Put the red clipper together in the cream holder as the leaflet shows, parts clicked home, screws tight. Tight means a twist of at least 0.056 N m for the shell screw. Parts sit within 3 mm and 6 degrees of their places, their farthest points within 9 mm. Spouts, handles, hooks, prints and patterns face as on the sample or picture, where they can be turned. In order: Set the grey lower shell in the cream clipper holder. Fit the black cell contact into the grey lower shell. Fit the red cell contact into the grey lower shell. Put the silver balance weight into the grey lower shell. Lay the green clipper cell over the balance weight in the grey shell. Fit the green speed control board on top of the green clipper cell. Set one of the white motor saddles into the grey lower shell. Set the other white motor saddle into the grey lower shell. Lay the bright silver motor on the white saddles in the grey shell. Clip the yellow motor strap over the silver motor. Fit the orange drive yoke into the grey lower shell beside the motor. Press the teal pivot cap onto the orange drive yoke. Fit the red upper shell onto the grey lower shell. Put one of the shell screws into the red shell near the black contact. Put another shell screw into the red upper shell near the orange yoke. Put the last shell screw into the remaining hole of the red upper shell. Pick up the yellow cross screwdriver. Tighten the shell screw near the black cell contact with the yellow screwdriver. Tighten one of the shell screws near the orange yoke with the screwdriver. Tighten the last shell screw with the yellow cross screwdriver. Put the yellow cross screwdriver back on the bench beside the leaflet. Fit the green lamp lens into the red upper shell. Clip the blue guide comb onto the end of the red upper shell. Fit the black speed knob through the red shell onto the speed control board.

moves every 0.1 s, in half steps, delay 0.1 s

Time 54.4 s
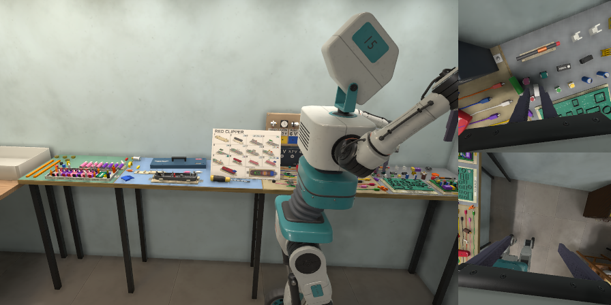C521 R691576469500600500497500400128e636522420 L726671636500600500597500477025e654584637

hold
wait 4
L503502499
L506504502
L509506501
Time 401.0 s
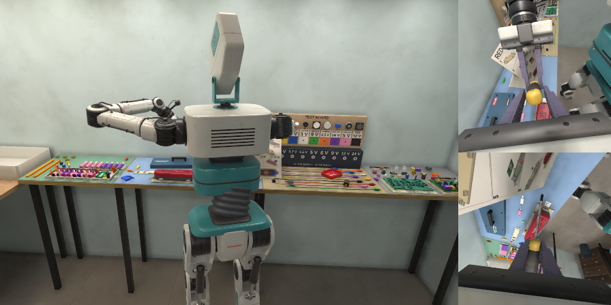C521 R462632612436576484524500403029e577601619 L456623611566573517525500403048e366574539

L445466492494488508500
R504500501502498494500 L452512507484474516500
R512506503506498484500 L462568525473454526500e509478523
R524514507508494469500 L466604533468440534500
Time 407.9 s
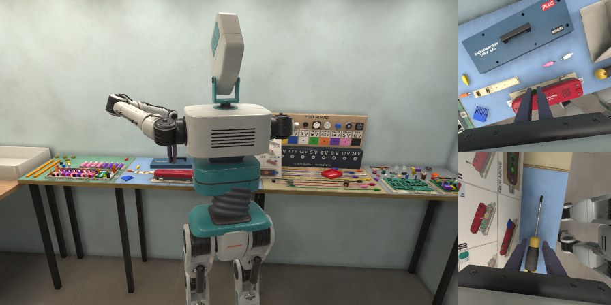C521 R501672604500600499494499400042e575601619 L424658615500600501598500481012e379567562

R500440500 L451502448498476499500e465500438
R500452500 L468512469497486501500
R500470500 L487516487499494502500
R500486500 L496512495
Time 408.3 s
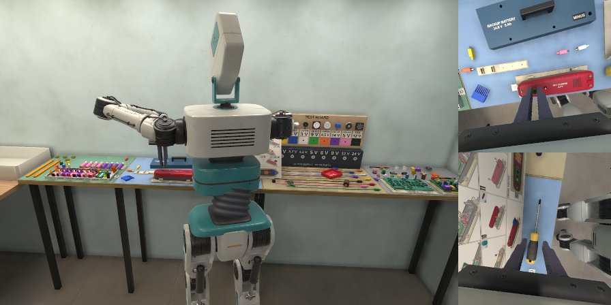C521 R501660604500600500494500400042e574595620 L415660606500600500600500496012e371568549

L498504499
hold
hold
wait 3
L500508500500498500500
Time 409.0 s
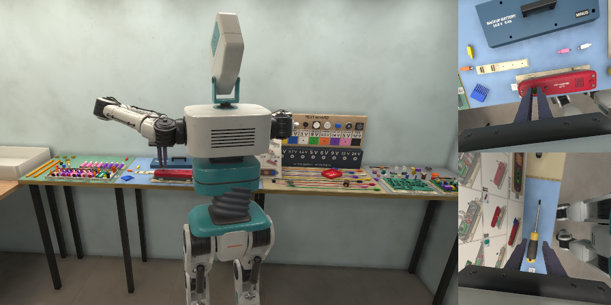C521 R501659604500600499494499400042e574594621 L415661606500600500600500496012e371569549

L500516500
L500520500
L500520500
L500518500
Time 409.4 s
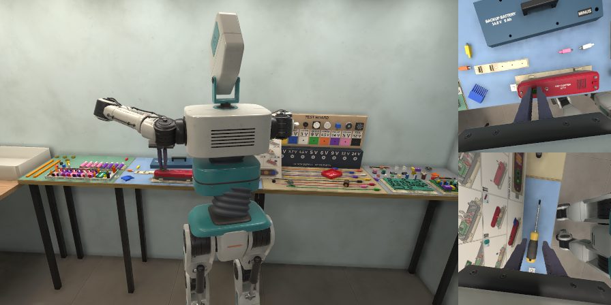C521 R501659604500600499494499400042e574594621 L415663606500600500600500497012e371570550

L500518500
L502518501
hold
L502518501499500497500
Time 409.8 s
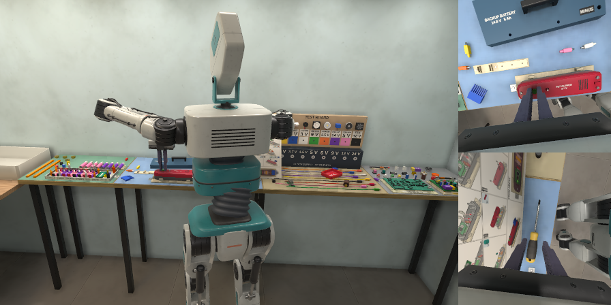C521 R501659604500600500494500400042e574594621 L414664605499600500600501497012e371570550

hold
hold
L502512501
L502506501
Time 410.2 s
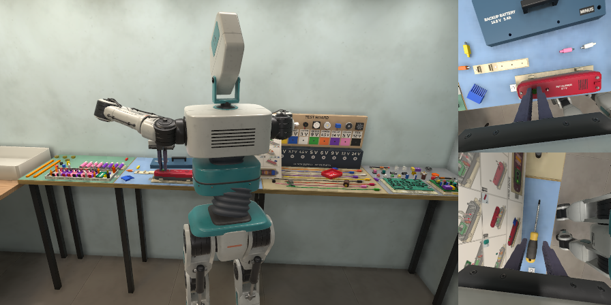C521 R501659604500600500494500400042e574594621 L414664605500600500600500497012e371570550

L502504501
L502500501
hold
L502498501
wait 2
L502498501500500500510
L502498501500500500506
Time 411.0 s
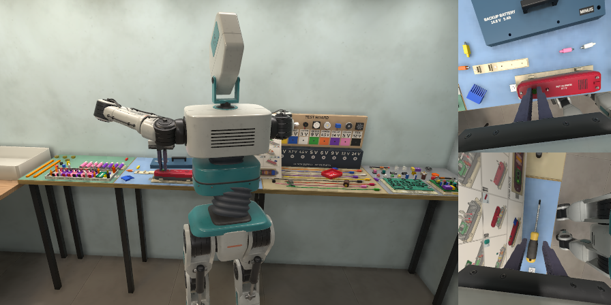C521 R501659604500600499494499400042e574594621 L414664605500600500600500497012e371571550

hold
hold
hold
hold
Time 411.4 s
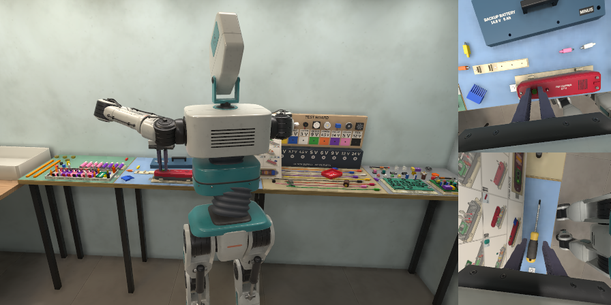C521 R501659604500600499494500400042e574594621 L414664606500600500600500497018e371570550

L498494499
L498478499
L478474500500508500540
L441484499500522500540e486494464
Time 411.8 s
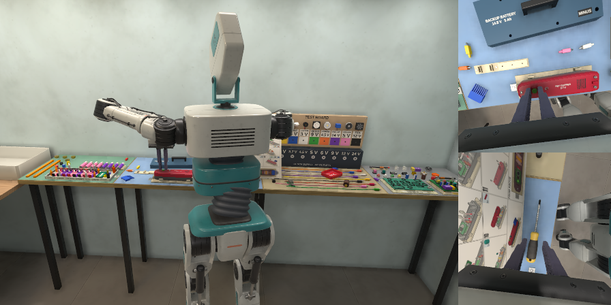C521 R501659604500600499494499400042e574594621 L414663606500600500600500497018e371570549

L408494497500534500540
L391498497500540500540
L385502496500544500520
L382502496499546502500
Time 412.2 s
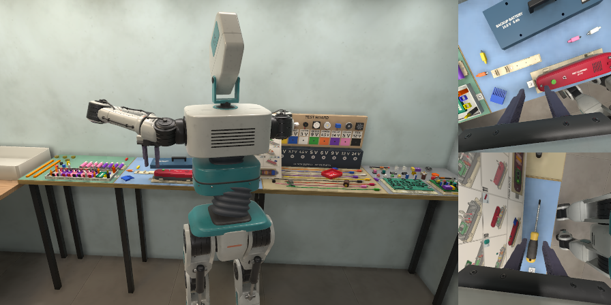C521 R501659604500600499494499400042e574594621 L400659605501600500598499478052e367571539

L387502497501544503500
L394504497502542501500e494506479
L413512497501534503500
L442522500501524503500
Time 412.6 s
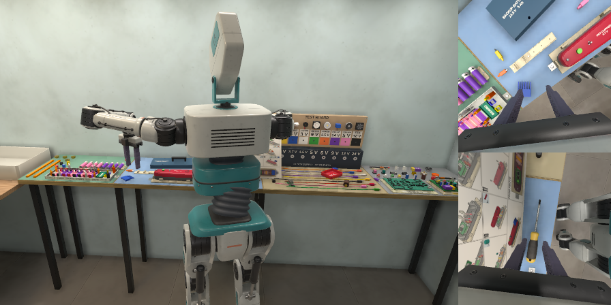C521 R501659604500600499494499400042e574594621 L372660604501600500583499444061e365574531

L468532501499514502500
L484538502
L493538500
L497532501502500501500
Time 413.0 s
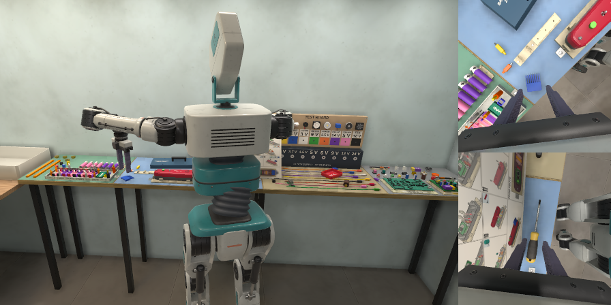C521 R501659604500600499494499400042e574594621 L363667604501600499576499435061e365576533

L502522501
hold
Le499508494
L500500500
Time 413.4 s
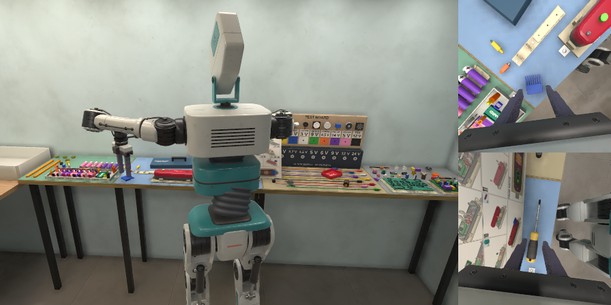C521 R501659604500600499494499400042e574593621 L363672604500600500576500435061e365578534

hold
hold
hold
L500514500
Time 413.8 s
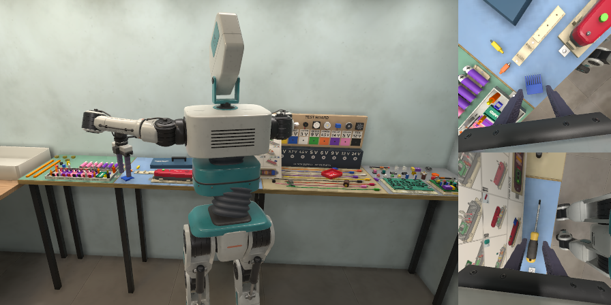C521 R501659604500600500494500400042e574594621 L363671604500600500576500435061e365579533

L498528499
L498532499
L500526500
L500514500
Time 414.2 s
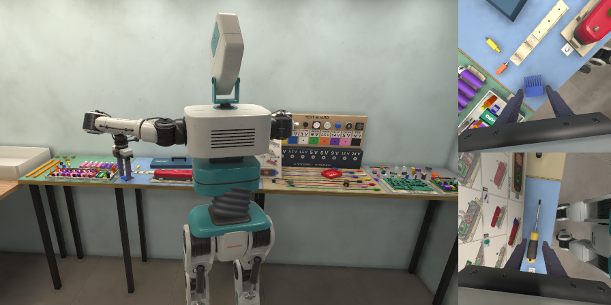C521 R501659604500600499494500400042e574594621 L362677604500600500576500435061e365580534

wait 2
L500500500500500500460
L500500500500500500460
L500500500500500500460
hold
L500500500500500500460
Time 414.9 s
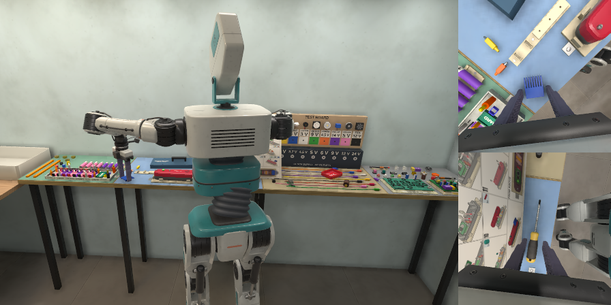C521 R501659604500600499494499400042e574594621 L362678604500600500576500435061e365581535

L500500500500500500490
L500500500500500500490
L500500500500500500490
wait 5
L500484500
L500466500
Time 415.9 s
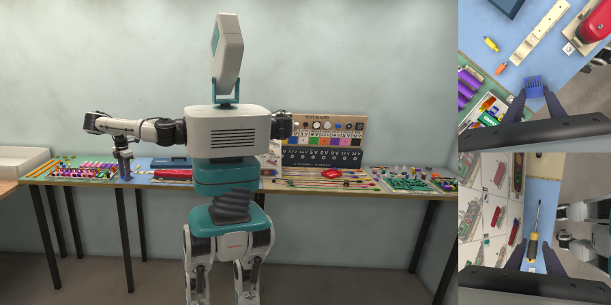C521 R501659604500600499494499400042e574594621 L362678604500600500576500435046e365581535

L500442500
L507424500
L534428499500508500500
L565444500497518501500e501480498
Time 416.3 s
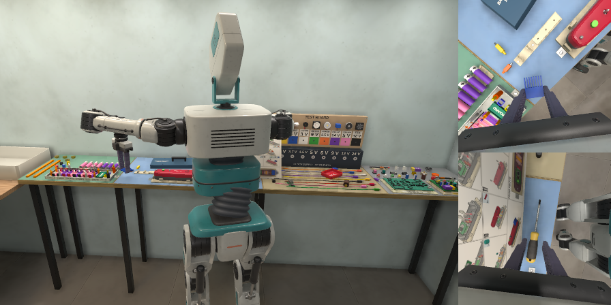C521 R501659604500600499494499400042e574594621 L364664604500600501575500434046e364578531

L595470501497528501500e504480512
L617492501498532499500e506486523
L625500499499534497500e508492532
L627500501499534497500e513488545
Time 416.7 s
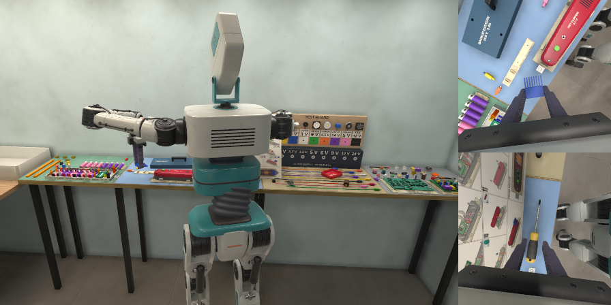C521 R501659604500600499494499400042e574594621 L386659604499600500560500420046e365574533

L627502501501534498500e518484553
L625500499501534498500
L626498502499534497500
L627502501498536499500
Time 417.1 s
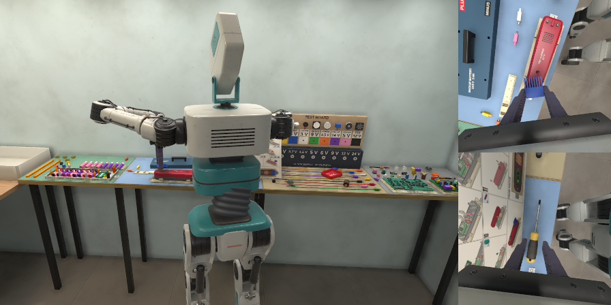C521 R501659604500600499494499400042e574594621 L411658604499600500539501408046e369571545

L625502499498536499500e548490583
L623500500501534498500e558490582
L619498502501532498500e562492577
L607500499499528497500e561498567
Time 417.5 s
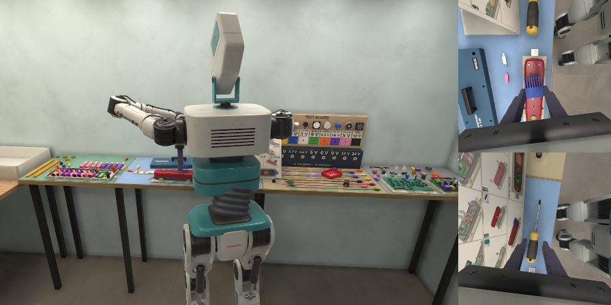C521 R501659604500600500494500400042e574594621 L442659604499600500510500401046e380569563

L574506501499520497500e547500545
L538514501501510498500e525506524
L514510500501504498500
hold
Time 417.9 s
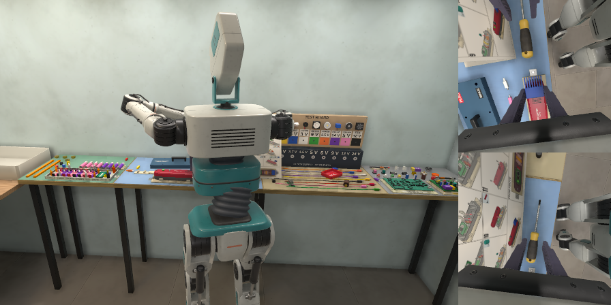C521 R501659604500600499494499400042e574594621 L456660604500600500497500400046e390569575

L500500500
hold
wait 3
L498508499
L498514499
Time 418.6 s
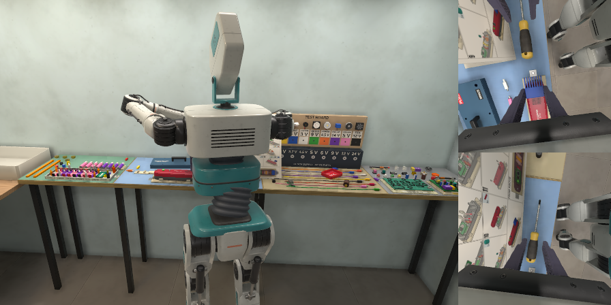C521 R501659604500600499494499400042e574594621 L456661604500600500497500400046e391570575

L498518499
L500518500
L500518500
L498518499
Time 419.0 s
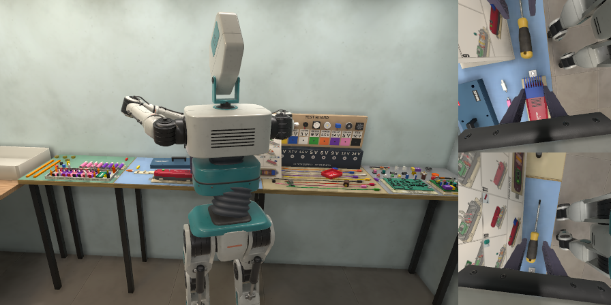C521 R501659604500600499494499400042e574594621 L456664604500600500497500400046e391572575

hold
hold
L498512499
L498506499
L498502499
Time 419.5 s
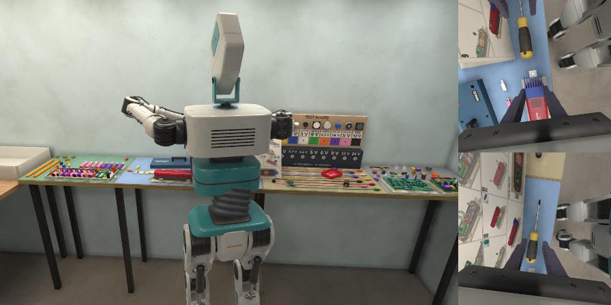C521 R501659604500600500494500400042e574594621 L456664604500600500497500400046e391572575

L498500499
L498498499
hold
R500500500
hold
hold
L500500500
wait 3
L500500500500500500510
L500500500500500500507
hold
hold
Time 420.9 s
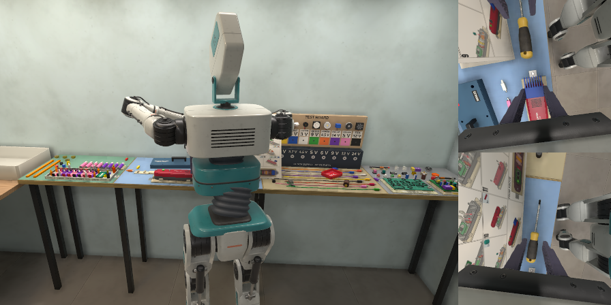C521 R501659604500600499494499400042e574594621 L456664604500600500497500400046e391572575

hold
hold
R507500500500498500489 L500496500
R522500500500490500500 L500488500
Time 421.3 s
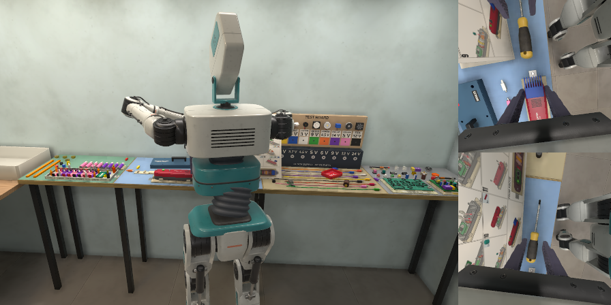C521 R501659604500600499494499400042e574594621 L456664604500600500497500400053e391572575

R545500501499478502500 L500480500
R577500503498462503500 L498478499499500502500
R604500502497450505500 L500482500
R619500502496444507500
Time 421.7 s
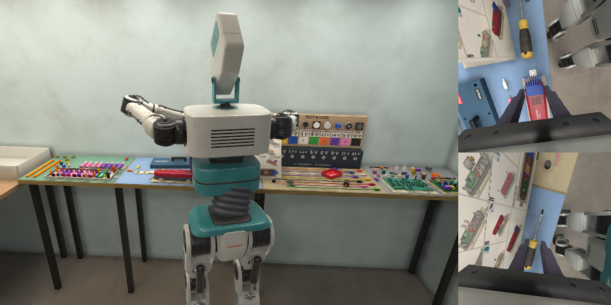C521 R508659604499600499506499400031e586593617 L456661604500600500497500400053e390570575

R623498503496442507500
R623498503497440505500
R623500503497440505500
R622500504497440505500
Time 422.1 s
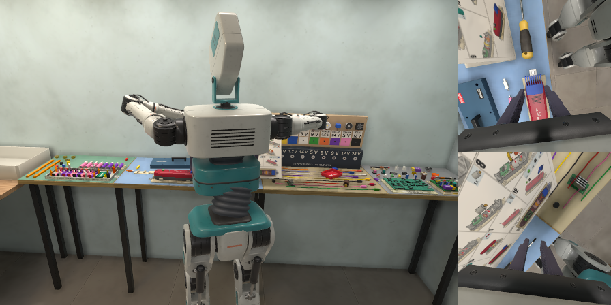C521 R538659605495600495552499415031e616589597 L456659604500600499497499400053e391570575

R610504504497446505500
R584516501498456503500
R557528502499468502500
R532536502498484499500
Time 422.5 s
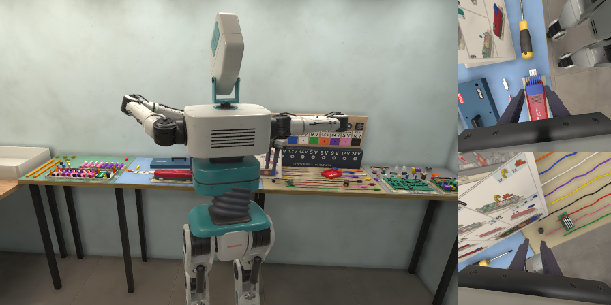C521 R561660606493599491581500442031e630585574 L456659604500600499497499400053e391570575

R516538501
R506536499
R502528501
hold
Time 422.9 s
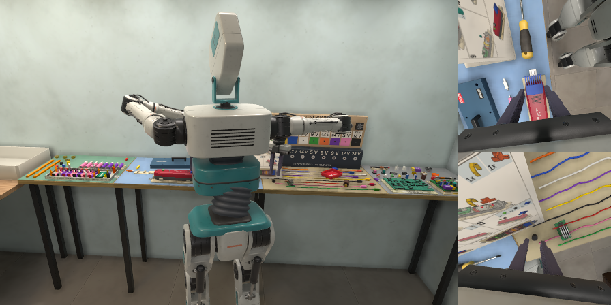C521 R566668606494599489585500448031e631585572 L456659604500600499497499400053e391570575

hold
R500500500
hold
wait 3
R499510502
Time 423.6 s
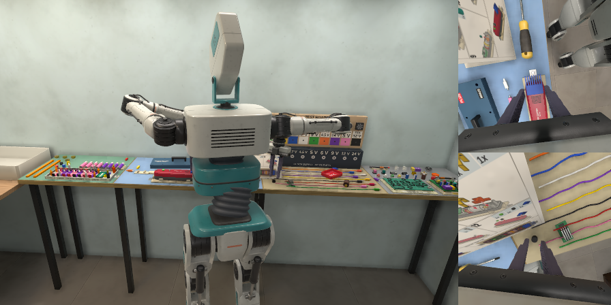C521 R566670606494599489585500448031e630585572 L456659604500600499497499400053e391570575

R499520502
R500524500
R499526502
R499524502
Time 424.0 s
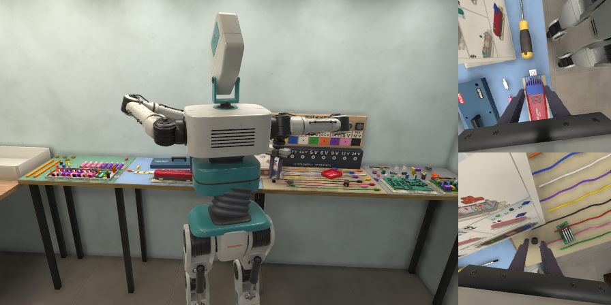C521 R566674606494599489585500447031e630586573 L456659604500600499497499400053e391570575

R500520500
hold
hold
hold
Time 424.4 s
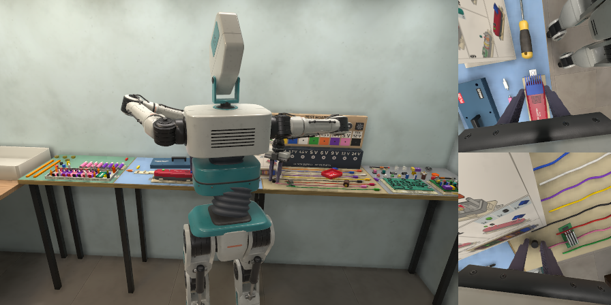C521 R566678606494599489585500448031e630587574 L456659604500600499497499400053e391570575

R500500500502500501469
hold
hold
hold
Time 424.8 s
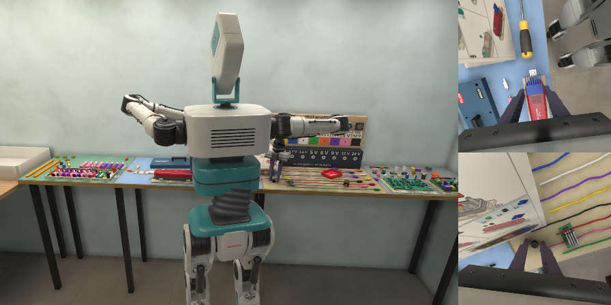C521 R566678606493599490585500447031e630587574 L456659604500600499497499400053e391570575

hold
hold
hold
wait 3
R500486500 L500492500
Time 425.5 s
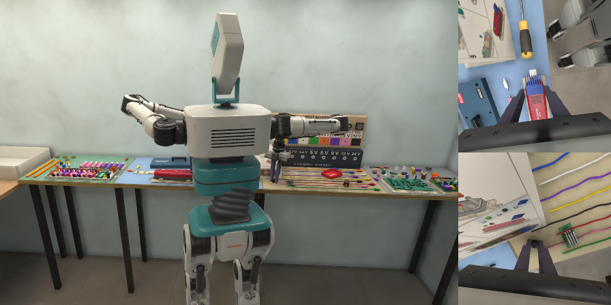C521 R566678606493599490585500447018e630587574 L456659604500600499497499400053e391570575

R500472500 L500482500
R500460500 L500480500
R498450499 L500482500
R494436501
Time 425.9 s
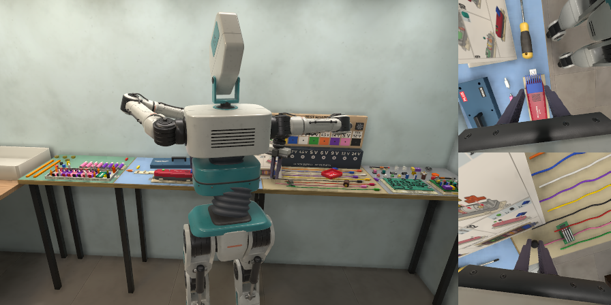C521 R566671606493599490585501448018e630586572 L456656604500600500497500400053e390568574

R484430499
R451448498501492498500 L500500500
R417470498505482496500e464510587
R397486499505478496500
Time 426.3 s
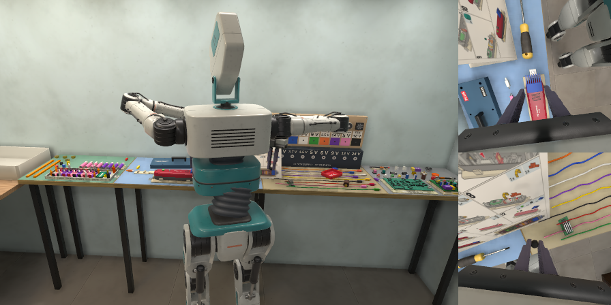C521 R558658606495599491587500451018e629585575 L456655604500600499497499400053e390568574

R389492498507478497500
R385496496508480498500
R388496495508480498500
R394496497506480499500
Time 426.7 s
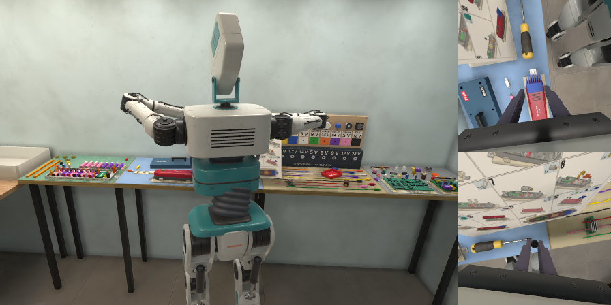C521 R534657605499600496594500466018e612589600 L456655604500600499497499400053e390568574

R406496497506482499500e402500567
R432496498504488501500
R458498498503492502500
R479500498502496501500
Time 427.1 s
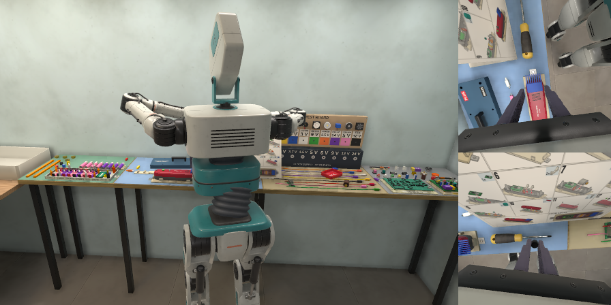C521 R516656604500600500597500477018e591590615 L456655604500600499497499400053e390568574

hold
hold
hold
hold
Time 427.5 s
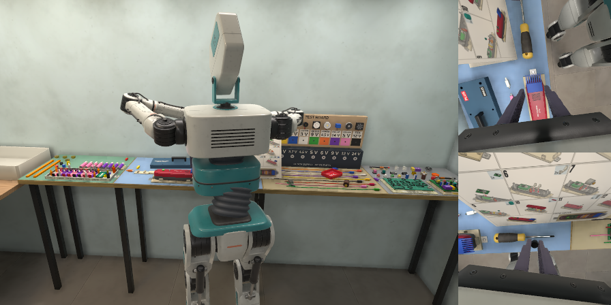C521 R514656604500600500598500478018e588590617 L456655604500600499497499400053e390568574

B500500507
B500500519
L498500499 B500500533
R497500501 B500500545
